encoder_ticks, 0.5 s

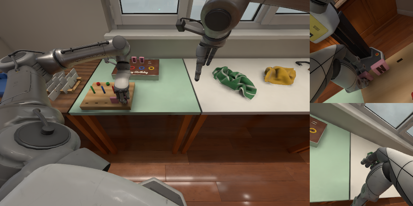R joints 106 37 -68 98 -105 93 -98, 559 53 247, 0 0 -100, 100 0 0, 104, tips 9 -10 133, 25 112 135, 7 113 135, -11 113 131. L joints 47 80 -39 119 128 -104 -99, 427 363 64, -1 0 -100, 90 43 0, 9, tips 16 -35 135, 26 -61 136, 7 -61 136, -11 -44 71. Torso joints 570. Base. Camera 126 36 487, 60 29 -74, 43 -90 0
3253,2470,1271,3161,849,3102,937,104,9,-10,133,25,112,135,7,113,135,-11,113,131,2587,2954,1605,3398,3500,859,920,9,16,-35,135,26,-61,136,7,-61,136,-11,-44,71,570,0,0,2048

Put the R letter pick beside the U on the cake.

3253,2471,1271,3161,849,3102,937,104,9,-10,133,25,112,135,7,113,135,-11,113,131,2607,2959,1614,3392,3523,843,932,0,18,-53,128,24,-53,132,6,-54,132,-11,-44,66,569,0,0,2048
